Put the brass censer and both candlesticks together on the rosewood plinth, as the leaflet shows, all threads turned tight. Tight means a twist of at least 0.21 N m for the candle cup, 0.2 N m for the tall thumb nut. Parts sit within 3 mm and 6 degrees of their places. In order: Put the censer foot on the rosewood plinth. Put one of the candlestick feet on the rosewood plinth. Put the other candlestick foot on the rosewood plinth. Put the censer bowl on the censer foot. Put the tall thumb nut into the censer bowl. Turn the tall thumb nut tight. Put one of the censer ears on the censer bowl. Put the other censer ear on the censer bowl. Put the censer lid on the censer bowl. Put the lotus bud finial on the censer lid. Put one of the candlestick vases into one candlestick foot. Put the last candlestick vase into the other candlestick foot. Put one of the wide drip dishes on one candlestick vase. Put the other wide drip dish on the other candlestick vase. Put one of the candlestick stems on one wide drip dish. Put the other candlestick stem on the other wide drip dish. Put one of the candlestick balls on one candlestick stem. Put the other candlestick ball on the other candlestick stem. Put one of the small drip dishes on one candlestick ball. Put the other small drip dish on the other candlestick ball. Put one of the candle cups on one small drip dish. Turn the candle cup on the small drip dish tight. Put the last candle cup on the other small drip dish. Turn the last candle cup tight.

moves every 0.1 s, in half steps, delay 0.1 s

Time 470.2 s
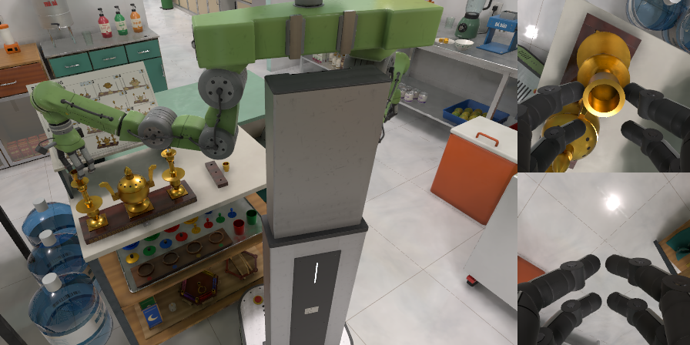C538 R621675566506597524403500523004t519490646i518510646m482510647r482490647e583655497 L352664469500600500418500558027t518521647i518478647m482478647r482522646e425623463

Lt500480491i500529487m500528487r500472488
Lt500470483i500542474m500539476r500461476
Lt500469482i500543472m500532479r500468479
Lt500467482i500545472m500528482r500472482
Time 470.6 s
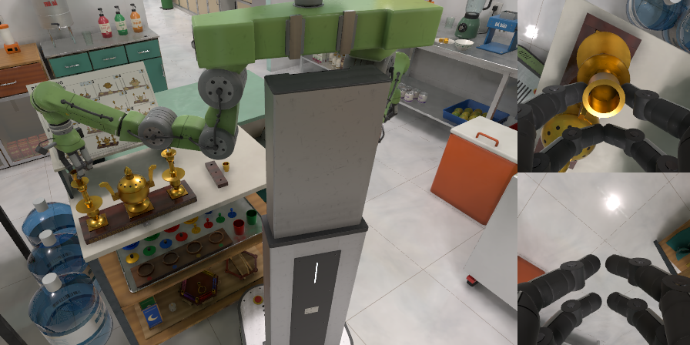C538 R621675566506597524403500523004t519490646i518510646m482510647r482490647e583655497 L352664469500600500418500558021t518518645i518481646m482495640r482505640e425623463

Lt500468483
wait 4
L503494497
hold
hold
L507494493499538501500
L512492489499572501500
L510492491500560500500
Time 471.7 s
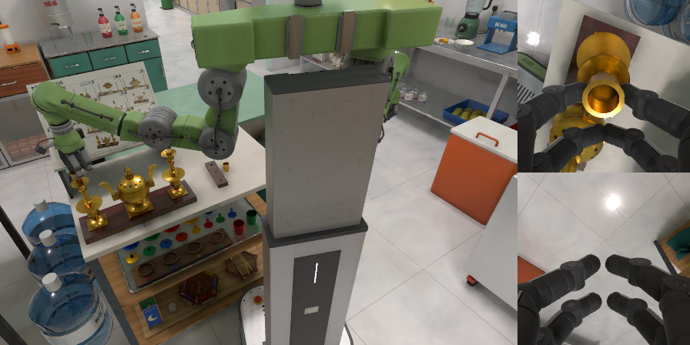C538 R621675566506597524403500523004t519490646i518510646m482510647r482490647e583655497 L352664469500600500429500570021t519518645i518481646m482496641r482505641e426622463

hold
hold
hold
L504492496500518503500
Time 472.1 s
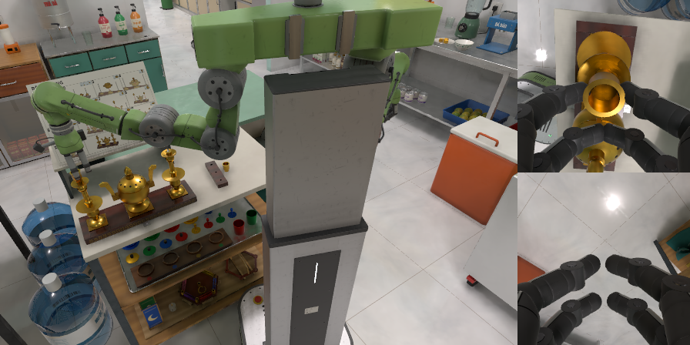C538 R621675566506597524403500523004t519490646i518510646m482510647r482490647e583655497 L353664468501600500442500582022t520518646i518481646m482496641r482505641e427621462

L506492495500532503500
L506492495500526503500
L504492496500512503500
hold
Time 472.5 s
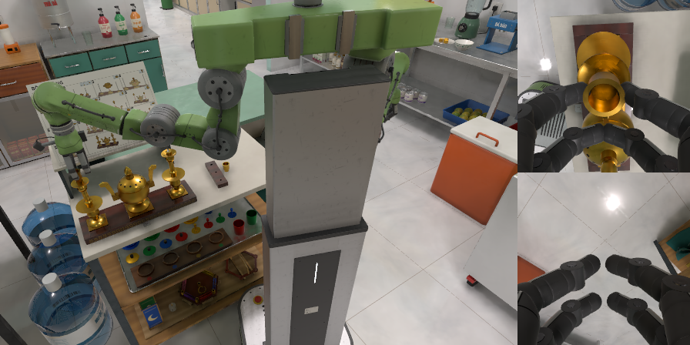C538 R621675566506597524403500523004t519490646i518510646m482510647r482490647e583655497 L353664468500600500455500589022t520518646i518481646m482496641r482505641e428620462

hold
L504492496500518500500
L505492493500532500500
L503492495499526501500i501545471r500472481
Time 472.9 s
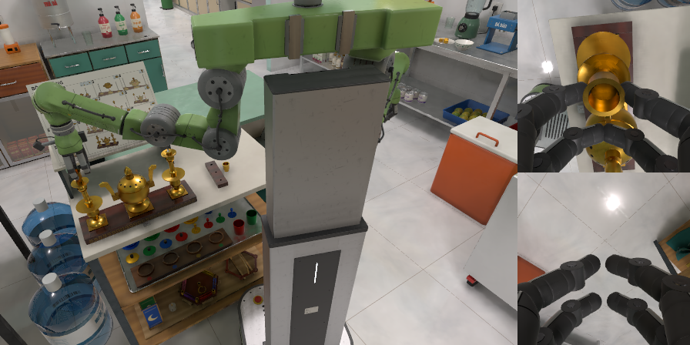C538 R621675566506597524403500523004t519490646i518510646m482510647r482490647e583655497 L353664467500600500461500592022t520518646i518481646m482496641r482505641e428620462

L503492497499512501500i501545471
L504494499i501544472
L504494499501502501500i502544472
Li502544472
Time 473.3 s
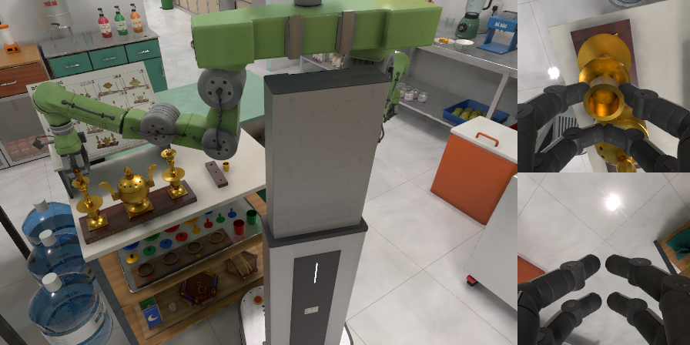C538 R621675566506597524403500523004t519490646i518510646m482510647r482490647e583655497 L353663467500600499469501595020t519518646i518482646m482496641r482505641e428619462

Li502544472
Lt499475488i501535481m500522487r500478487
Lt500491497i501513495m500508496r500492496
Lt500501500i500500501m500499500r500500501
Lt500501500i500499500r500501500
Lt500501500i500499500m500499500r500501500
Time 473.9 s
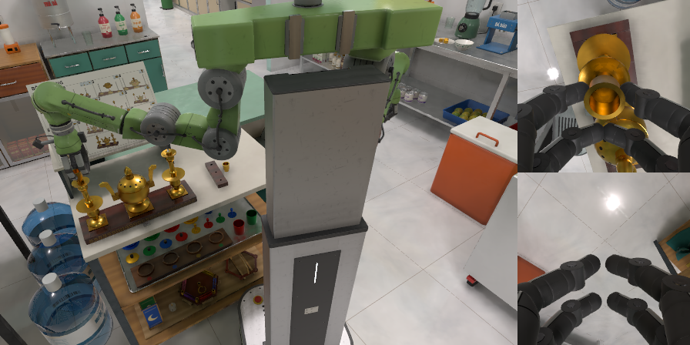C538 R621675566506597524403500523004t519490646i518510646m482510647r482490647e583655497 L353663467500600500469500595024t519520646i518480647m482494642r482507642e428619462

Lt500501499i500499499m500499499r500502499
Lt500505499i500496499m500492501r500508501
Lt499508499i500492499m500485503r500515503
Lt499507501i500493500m500484505r500515504
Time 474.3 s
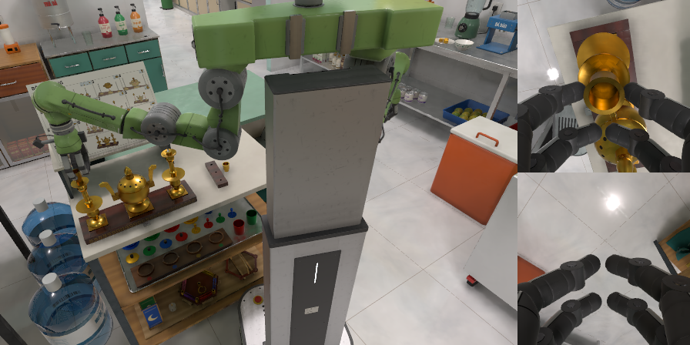C538 R621675566506597524403500523004t519490646i518510646m482510647r482490647e583655497 L353663467499600500469500595032t519524646i518477646m482489642r482512642e428619462

Lt499502501i500497500m500487504r500512503
L503496497r500507502
L503480497m500496501r500504501
L503460497
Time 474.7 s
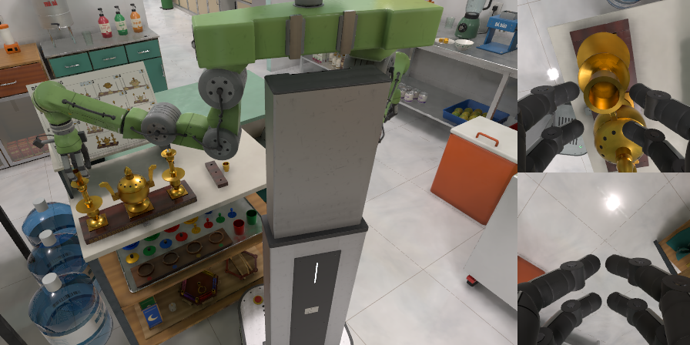C538 R621675566506597524403500523004t519490646i518510646m482510647r482490647e583655497 L354662467499600500469500595040t518528647i518472646m482474646r482526646e428619462

L501448499r500502500
L501446499m500499500e493470501
L501454499e491480502
L501464499e493486501
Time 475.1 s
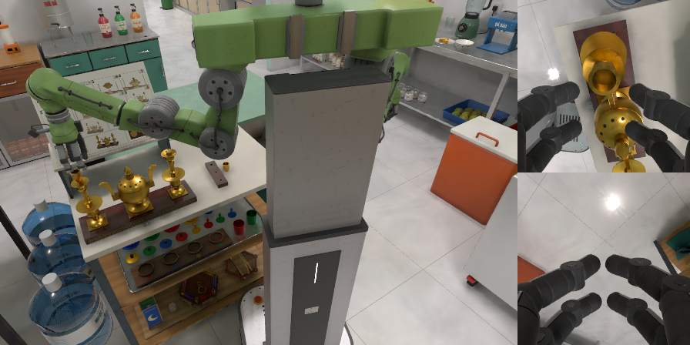C538 R622675566506597524403500523004t519490646i518510646m482510647r482490647e583655497 L354652467499600500469500595040t518528647i518472646m482473647r482528646e428614462

L503480497e496492501
L503492497
hold
hold
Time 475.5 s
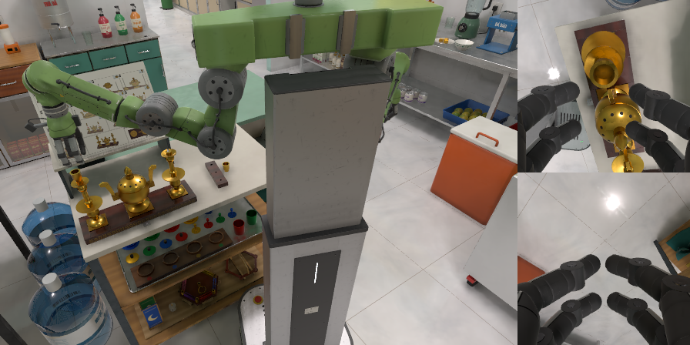C538 R621675566506597524403500523004t519490646i518510646m482510647r482490647e583655497 L354649467499600500469500595040t518528647i518472646m482473647r482528646e427612462

hold
hold
L500500497
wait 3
B499497500
B494489500
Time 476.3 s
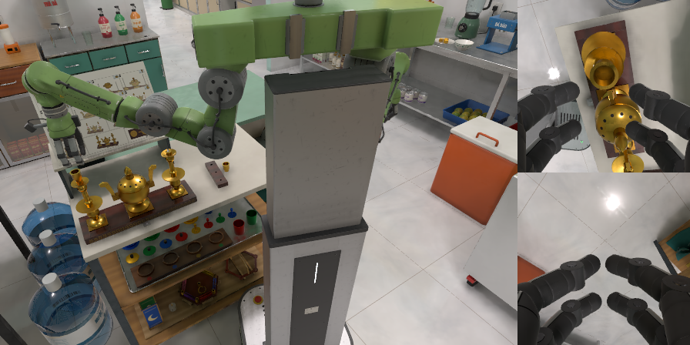C538 R621675566506597524403500523004t519490646i518510646m482510647r482490647e583655497 L353649467499600500469500595040t518528647i518472646m482473647r482528646e426612462

B487477500
B481465500
B476455500
B471447500
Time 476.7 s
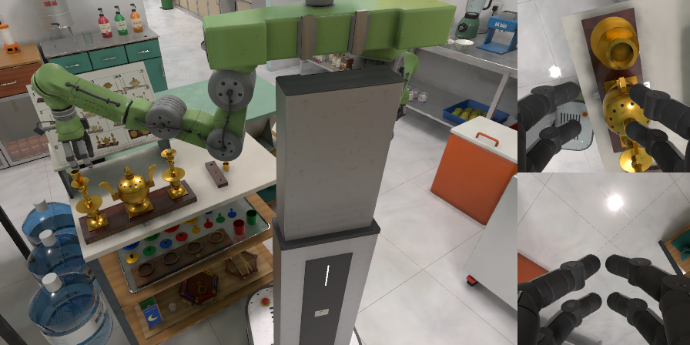C538 R632674563506597524403500523004t519490646i518510646m482510647r482490647e592655494 L363650464500600500469500595040t518528647i518472646m482473647r482528646e436612459

B468443500
B468442500
B471445500
B473450500
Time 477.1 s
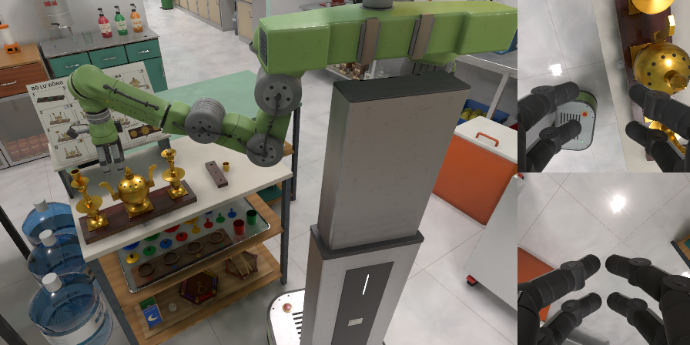C538 R659675555505597524403500523004t519490646i518510646m482510647r482490647e617655486 L391649455499600500469500595040t518528647i518472646m482473647r482528646e460612451

B477458500
B482468500
B490480500
hold
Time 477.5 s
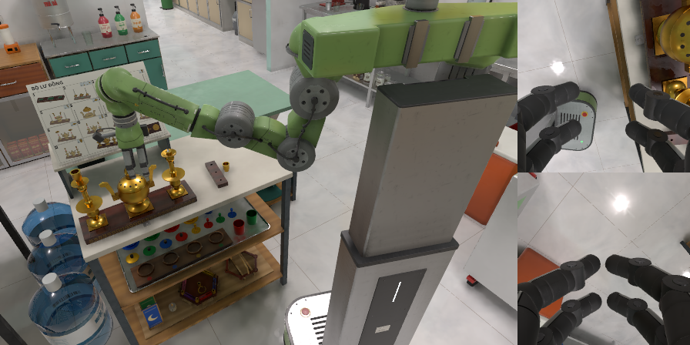C538 R677675549505597524403499523004t519490646i518510646m482510647r482490647e636655480 L409648450499600500469500595040t518528647i518472646m482473647r482528646e480612445

hold
hold
hold
hold
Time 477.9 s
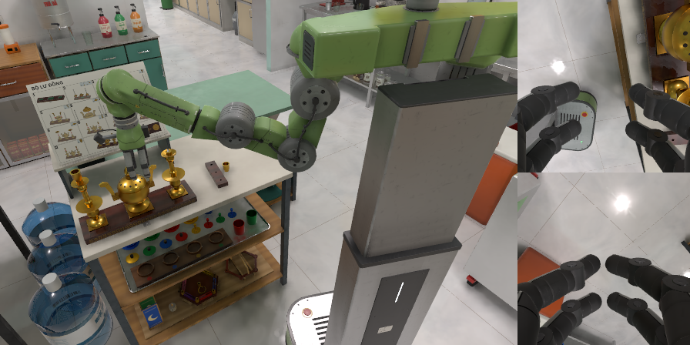C538 R676675550506597524403500523004t519490646i518510646m482510647r482490647e638655480 L408650450500600500469500595040t518528647i518472646m482473647r482528646e482612445

hold
hold
hold
hold
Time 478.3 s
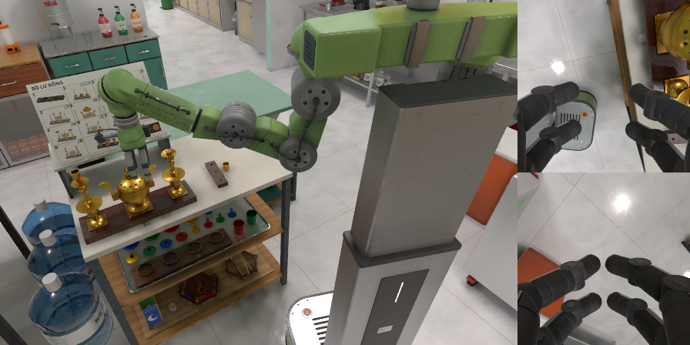C538 R677675549505597524403500523004t519490646i518510646m482510647r482490647e639655480 L409649450499600500469500595040t518528647i518472646m482473647r482528646e482612445

hold
L501502501t500501500i500499500m500499500r500501500
L513508518500498500500t500502500i500498500m500498500r500502500
L527516540500494500500m500498500
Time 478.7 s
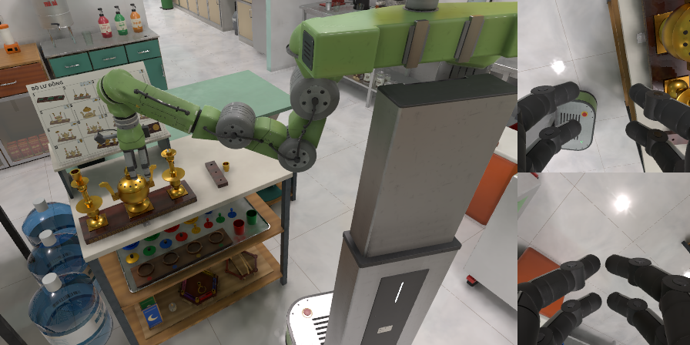C538 R676675549506597524403500523004t519490646i518510646m482510647r482490647e639655480 L409650452499600500469500595042t518529647i518471646m482472647r482529646e482613445

L540526563500492500500
L546532579500490500500
L550534589500488500500
L550534589501488499500
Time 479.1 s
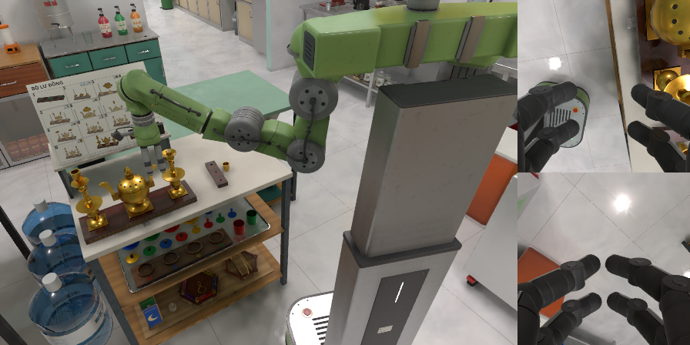C538 R677675549506597524403500523004t519490646i518510646m482510647r482490647e639655480 L416656465499600499463500593044t518530647i518470646m482471647r482530646e487617449

L552532588501486499500
L553530589501486499500
L551526591501486499500
L553526592501486499500
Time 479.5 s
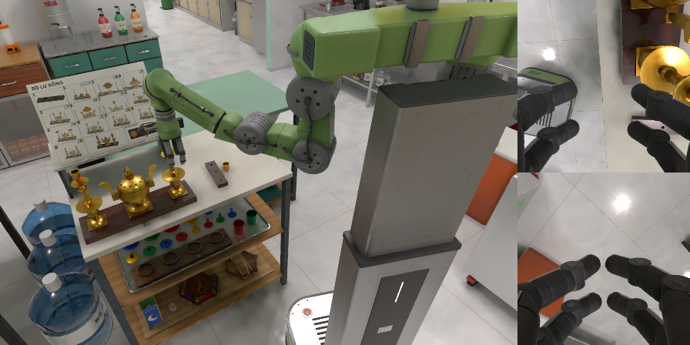C538 R677675549506597524403500523004t519490646i518510646m482510647r482490647e639655480 L426662484500600499454500589044t518530647i518470646m482471647r482530646e493625456

L551530591500486500500e519524531
L550536589500488500500e521516530
L550540586503488500500e518512529
L549542585503486500500
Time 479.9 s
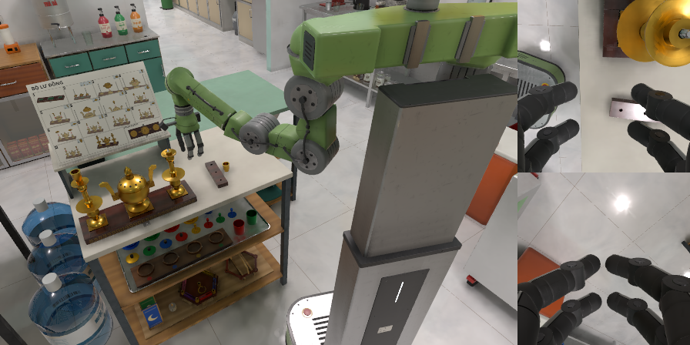C538 R677675550506597524403500523004t519490646i518510646m482510647r482490647e639655480 L436669504500600499446501584044t518530647i518470646m482471647r482530646e497629462

L548548584503486500500
L546552582501488499500
L546554582501488499500
L546552582503488500500
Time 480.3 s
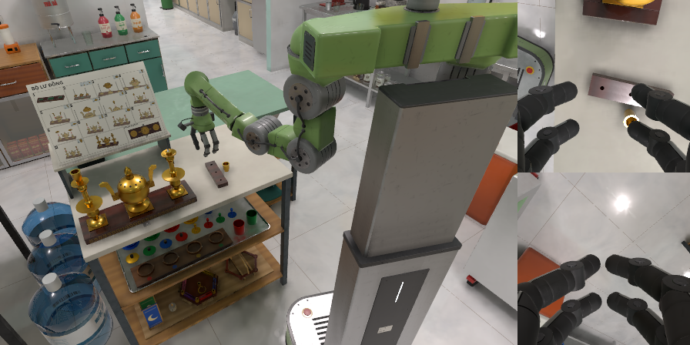C538 R677675549506597524403500523004t519490646i518510646m482510647r482490647e639655480 L445680521500600499439501579044t518530647i518470646m482471647r482530646e499635469

L546552582503488500500
L546552582501488501500
L545554581501488501500
L541558576503488500500
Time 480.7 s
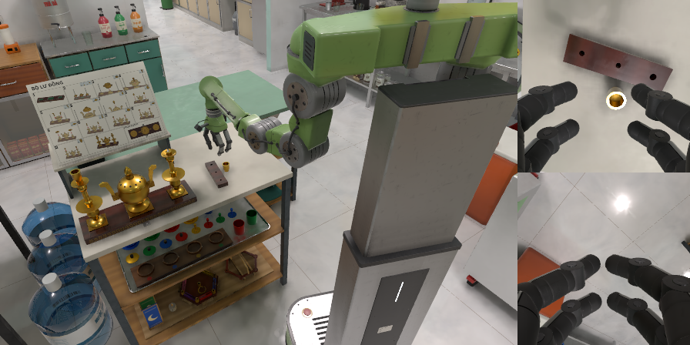C538 R677675550506597524403500523004t519490646i518510646m482510647r482490647e639655480 L455691539500600499432501573044t518530647i518470646m482471647r482530646e500640478

L532558560503490500500
L522556540503494500500
L510550518
L503542503503498500500
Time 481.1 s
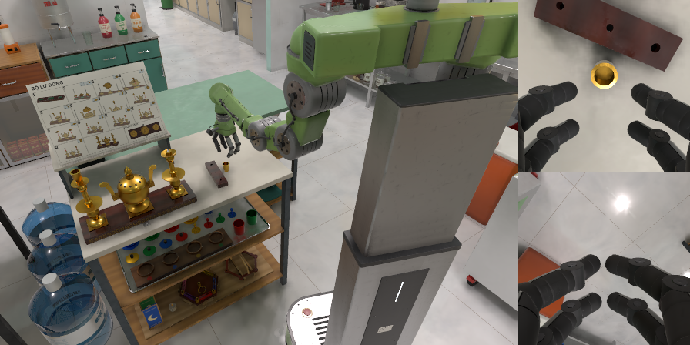C538 R677675550505597524403500523004t519490646i518510646m482510647r482490647e639655480 L461703551500600499428501569044t518530647i518470646m482471647r482530646e501643486

L500524497
hold
hold
hold
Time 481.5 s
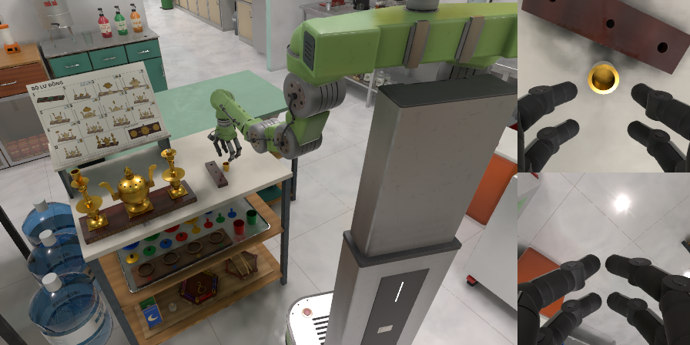C538 R677675549506597524403500523004t519490646i518510646m482510647r482490647e639655480 L461708551500600500427500569044t518530647i518470646m482471647r482530646e502645486

L500512497
L500526497
L500534497
L500534500
L501530499
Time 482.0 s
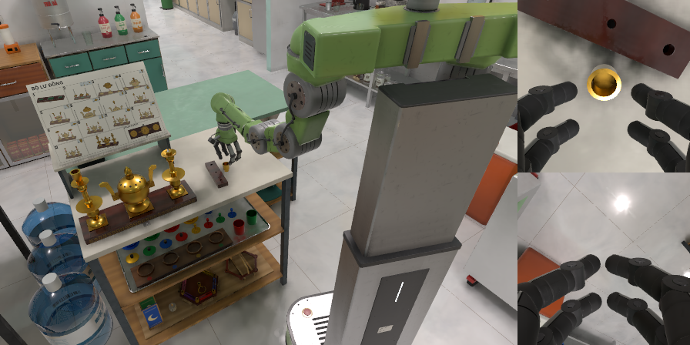C538 R677675550505597524403500523004t519490646i518510646m482510647r482490647e639655480 L461712551500600500427500569044t518530647i518470646m482471647r482530646e502646486

L500524497
L500518497
L500512497
hold
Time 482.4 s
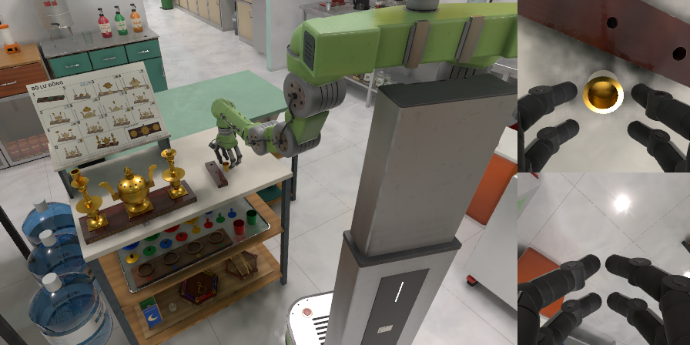C538 R677675550505597524403500523004t519490646i518510646m482510647r482490647e639655480 L461718551500600500428500569044t518530647i518470646m482471647r482530646e502648486

L501500499
Lt500497500i500502500m500503500r500498500
Lt500492500i500508500m500508500r500492500
Lt500488500i500511500m500512500r500489500
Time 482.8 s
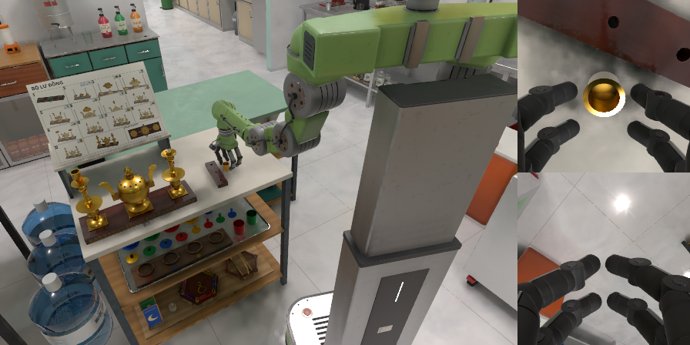C538 R677675549505597524403500523004t519490646i518510646m482510647r482490647e639655480 L461719551500600500427500569041t518528647i518471646m482472647r482529646e502648486

Lt500488500i500511500m500512500r500489500
Lt500498500i500502500m500503500r500498500
Lt500495497i500508497m500507497r500494497
Lt500490495i500516493m500512494r500487494
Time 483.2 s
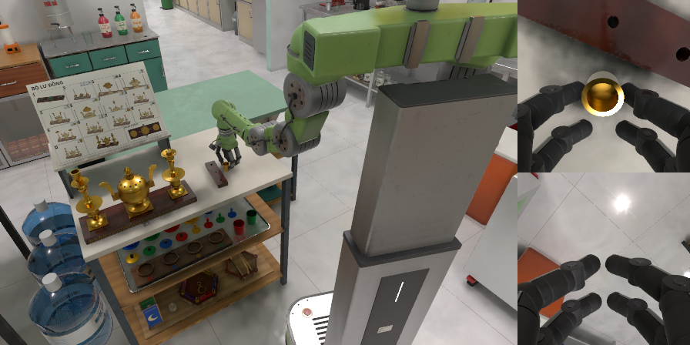C538 R677675550505597524403500523004t519490646i518510646m482510647r482490647e639655480 L461719551500600500427500569026t518520647i518478647m482483646r482519646e502648486

Lt500487495i500519493m500515493r500484494
Lt500486495i500520493m500513495r500487496
Lt500486495m500507498
hold
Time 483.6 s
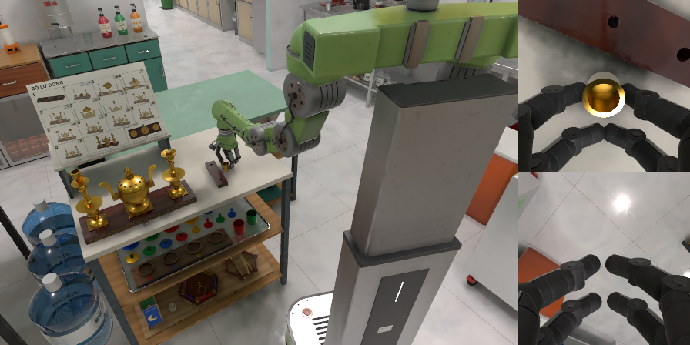C538 R677675550506597524403500523004t519490646i518510646m482510647r482490647e639655480 L461719551500600500427500569023t518519646i518480646m482494641r482507642e502648486

hold
L499472499
L495444494500496500500
L478422482500486500500
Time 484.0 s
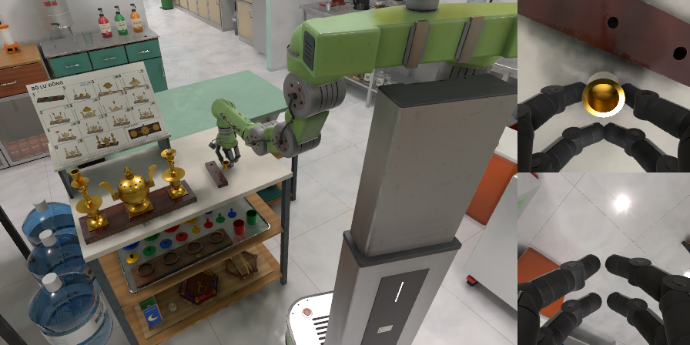C538 R677675550506597524403500523004t519490646i518510646m482510647r482490647e639655480 L461715551500600500427500569023t518519646i518480646m482494642r482507642e502648486

L462416464500478500500
L446414454500474500500
L438418448499470499500
L435422445497468500500
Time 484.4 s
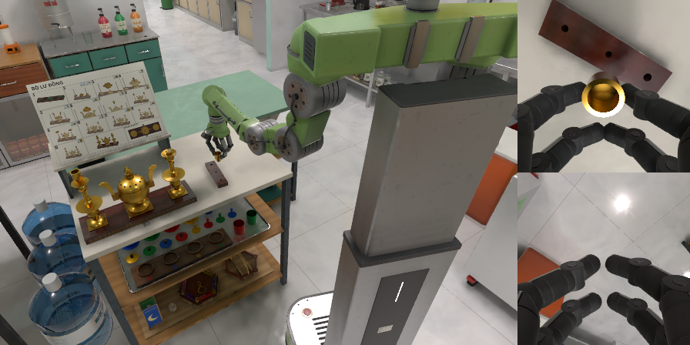C538 R677675549505597524403500523004t519490646i518510646m482510647r482490647e639655480 L452699544500600501418499557023t518519646i518480646m482494642r482507642e500645482

L435422445497466500500
L435420445497464500500
L435420445499464499500
L435420445500466500500
